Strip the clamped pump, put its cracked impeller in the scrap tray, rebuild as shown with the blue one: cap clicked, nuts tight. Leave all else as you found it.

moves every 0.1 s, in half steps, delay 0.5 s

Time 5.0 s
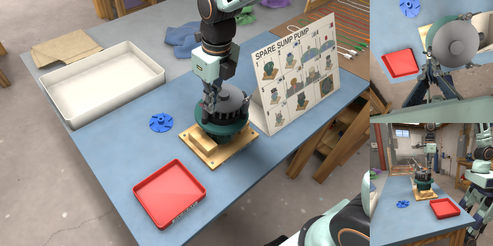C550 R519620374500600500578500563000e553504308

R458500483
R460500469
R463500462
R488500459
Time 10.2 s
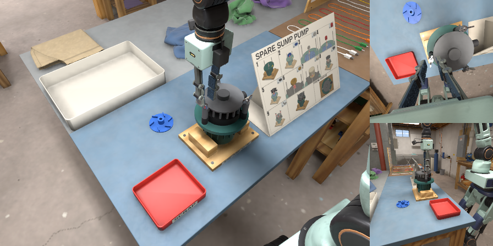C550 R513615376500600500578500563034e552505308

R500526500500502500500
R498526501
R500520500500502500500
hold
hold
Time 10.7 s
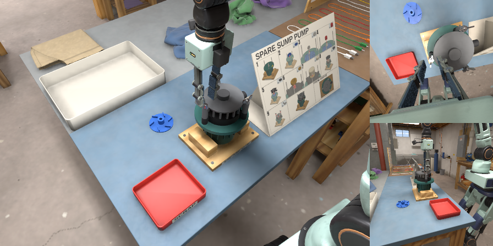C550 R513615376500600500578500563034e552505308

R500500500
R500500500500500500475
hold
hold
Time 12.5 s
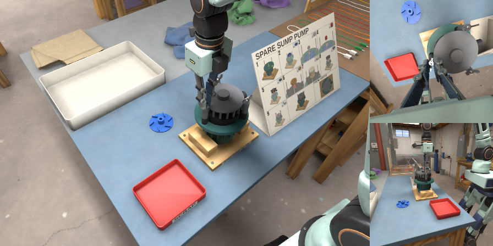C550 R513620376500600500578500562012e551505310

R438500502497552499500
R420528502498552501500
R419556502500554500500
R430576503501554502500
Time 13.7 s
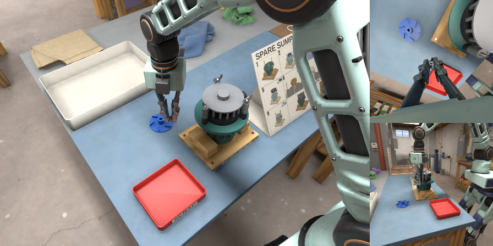C550 R487637377501600499598499482012e531516318

R500556500501532502500
R500538500500512500500
R502520499
hold
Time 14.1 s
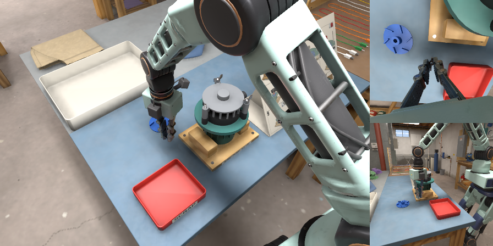C550 R483660377501600500583499444012e518528323

hold
R500500500
hold
R500500500500500500500
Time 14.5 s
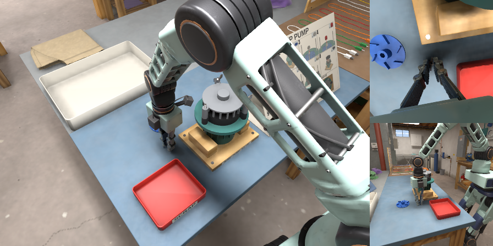C550 R483671377501600500570499428012e512536326

hold
R500500500500500500514
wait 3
R500492500
R500472500
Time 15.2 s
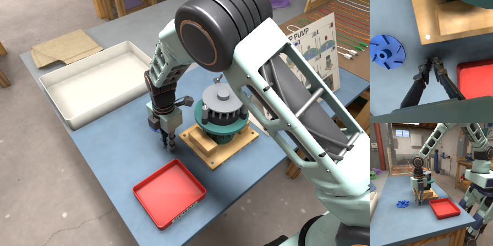C550 R483671377500600500570500428012e512536326

R502448499500494500500
R504422500500478500500
R507404505500466500473
R512398510500458500500
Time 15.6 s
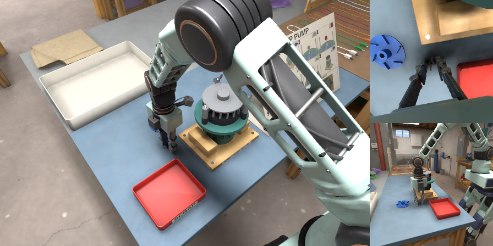C550 R483671377500600500570499428026e512536326

R518398513500456500500
R526400516499454498500
R537402520499454498500
R547408523499454498500
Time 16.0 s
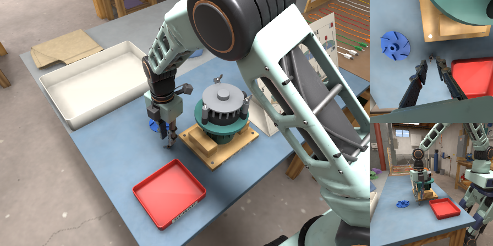C550 R484657377500600500577500437026e517529322

R557416525500454500500
R568424524500454500500
R580436521499454498500
R589450514499456498500
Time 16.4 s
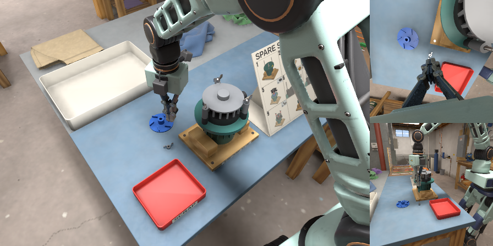C550 R489635380500600500594500466000e528518318

R597462506499454498500
R599478493501454497500
R598494485501454497500
R583510479499456498500
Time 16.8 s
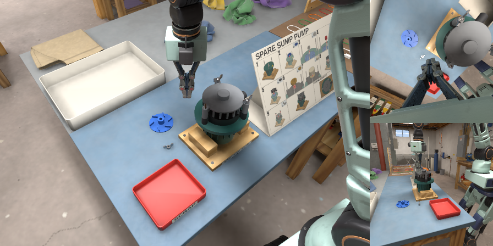C550 R502617385499600500600501501000e540511315

R562520480499458498500
R536526487499464498500
R514524493499474498500
R503514496
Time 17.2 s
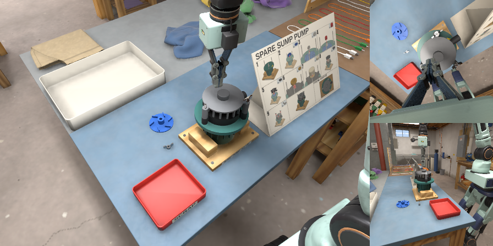C550 R524610386500600500593500536000e552505310

hold
hold
hold
R501520502
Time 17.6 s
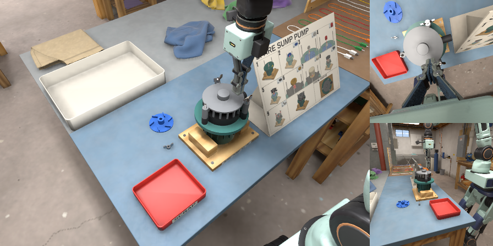C550 R536615382500600500578500563000e558503307

R502538499
R510528484
R520508468
R530498461503500501500
R539498461
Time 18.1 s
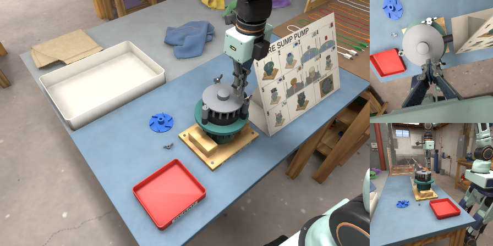C550 R536615382500600500577500563000e557504308

R542498490
R541500515
R539502530
R535500539
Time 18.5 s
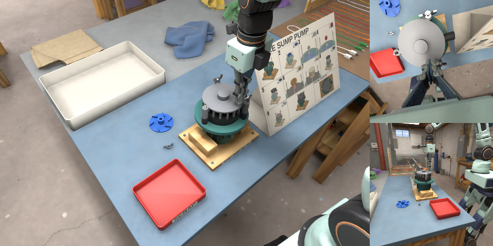C550 R537621379500600500577500564000e558503307

R509500540
R484500539
R470500539
R463500534
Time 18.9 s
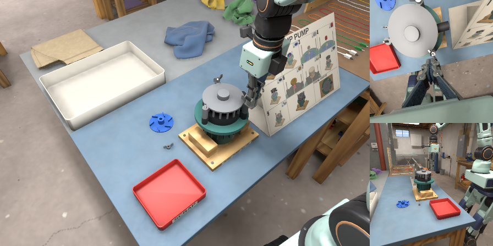C550 R547620376500600500577500564000e561502305

R459500507
R458500483
R460500469
R465500461
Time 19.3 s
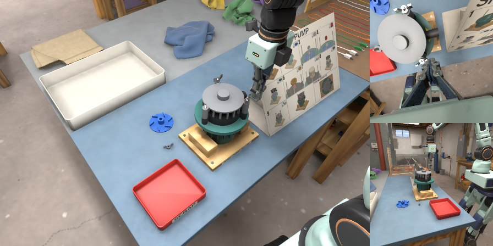C550 R548620385500600500577500563000e559505312

R488500459
R514500460
R531500463
R538500468
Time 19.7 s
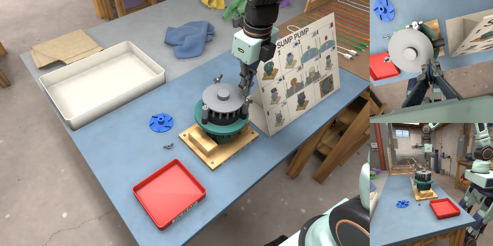C550 R540620386500600500577499563000e557505311

R540500491
R543500514
R541502529
R537500538
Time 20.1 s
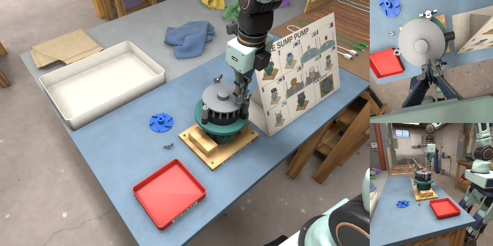C550 R537620379500600501577499563000e558503306

R509500540
R483500542
R470500539
R464500531
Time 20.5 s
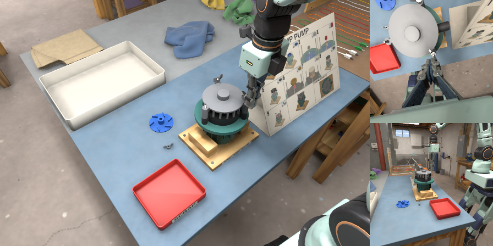C550 R547620376500600500577500563000e561502305

R461500506
R459502485
R459500471
R464500464
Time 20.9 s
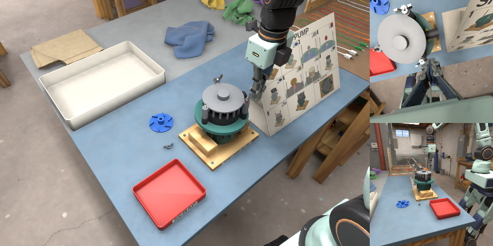C550 R548620384500600500577500563000e560504310

R490500458
R515500459
R531500463
R537500466
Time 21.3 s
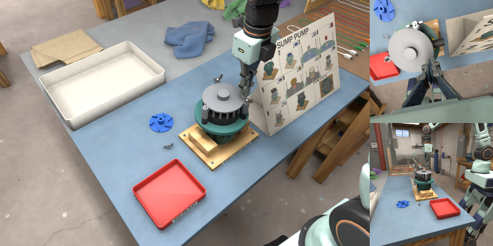C550 R540620386500600500577499563000e557505311

R540500491
R543502514
R540502531
R535500539
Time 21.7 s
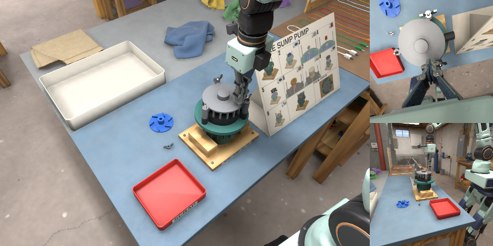C550 R538620377500600501577499564000e559502304

R509500540
R485500541
R470500539
R465500533
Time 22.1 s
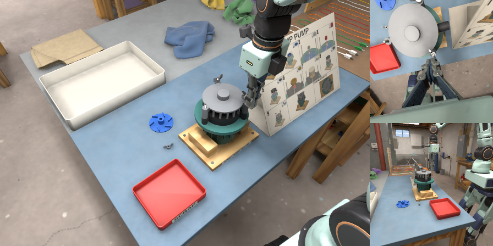C550 R545620376500600500577500564000e561502303

R462500508
R459502485
R460500469
R463500462
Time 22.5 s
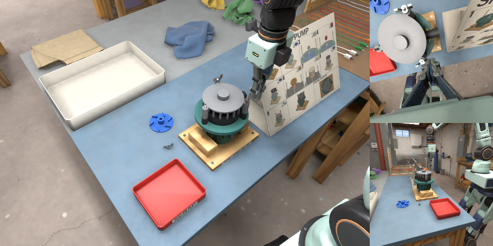C550 R548620384500600500577500563000e560504310

R489500461
R514500460
R531502460
R533496468
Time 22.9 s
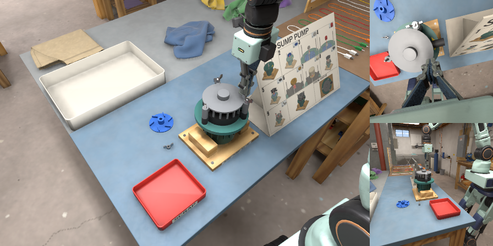C550 R541620387501600500577500563000e557505312

R522478485
R507464501
R503476528
R504492549499500498534
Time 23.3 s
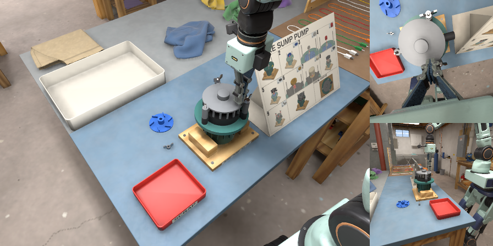C550 R538620378500600500577499563000e558503306

R503502538
R503500514500500500500
hold
hold
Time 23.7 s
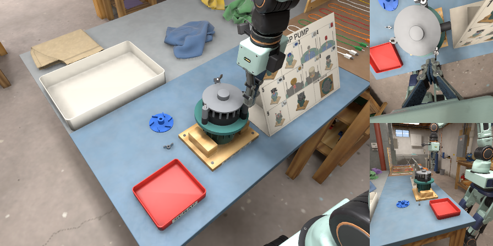C550 R542616374500600501577500563000e562501300

hold
hold
hold
R500514500500510500500
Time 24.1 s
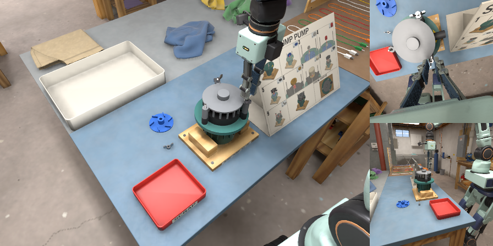C550 R543615381500600500577500563023e560502306

R500526500500520500500
R498526501500524500500
R497520499500522500500
R499512498
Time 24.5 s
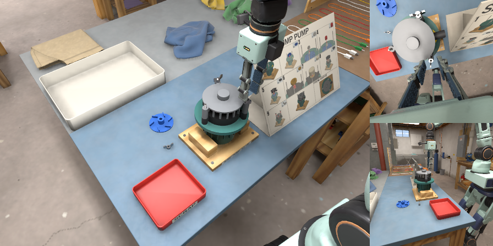C550 R543615381500600500577500563034e560502305

R499504498501504502500
hold
R500498500500500500475
hold
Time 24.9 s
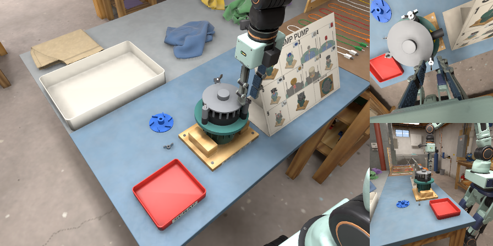C550 R543620381501600500587499550034e559503308

hold
hold
hold
hold
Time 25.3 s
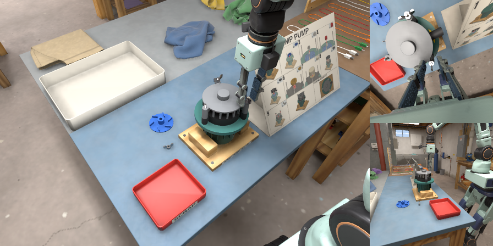C550 R543621381500600500587500548034e559503308

R500500500500500500495
R500496500500500500504
R500494500
hold
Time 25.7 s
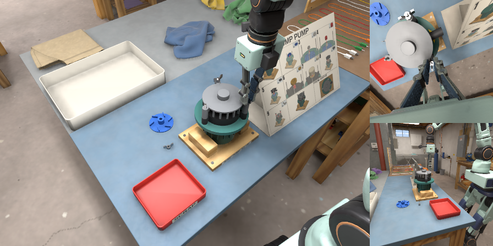C550 R543621381500600500587500549013e559503308

R500498500
hold
hold
hold
hold
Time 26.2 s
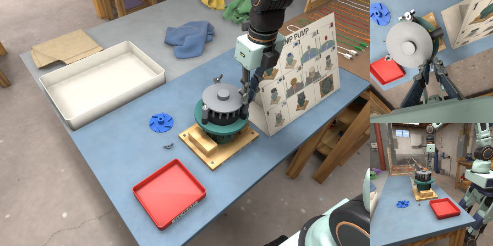C550 R543620381500600500587500549013e559503307

R500482500
R499466498
R496464488500492500500
R488476475500482500500
R477496453500478500500
R470518435499480498500
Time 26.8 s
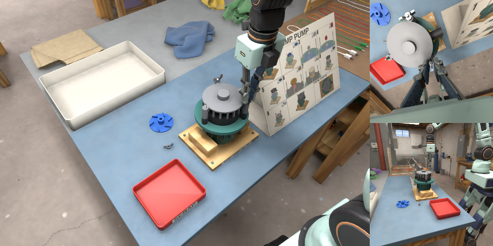C550 R543619381500600500587500549013e559503307

R467538425497478499500
R465552426498478501500
R468564431498478501500
R471572436500478500500
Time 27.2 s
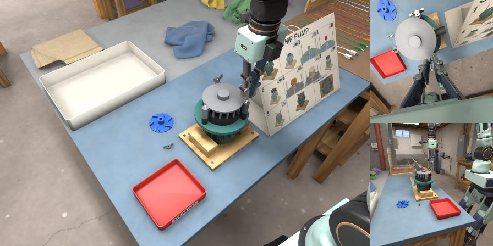C550 R541613377500600501583500556013e561501302

R475580445500480500500
R478586451499480503500
R480588461499478503500
R484592468500478500500
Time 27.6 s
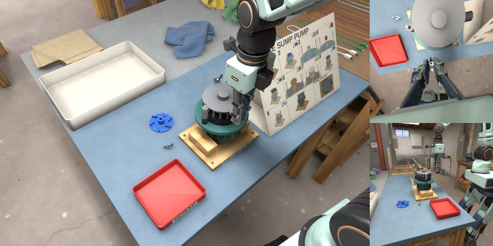C550 R534622361500600500572500569013e562500296

R488594477500478500500
R492592484501478502500
R495582489501480502500
R497572495500480500500
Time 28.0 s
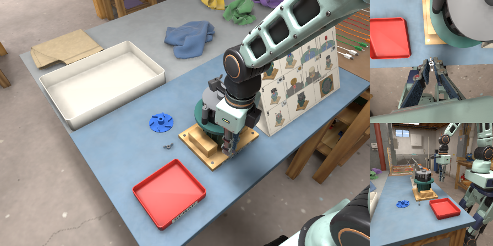C550 R528640349500600500560500580013e557501300

R499552498500488500500
R500534500
R500516500
hold
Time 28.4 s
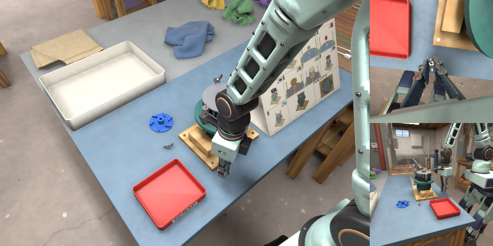C550 R526663344500600500544500590013e544511318

hold
R500500500
hold
hold
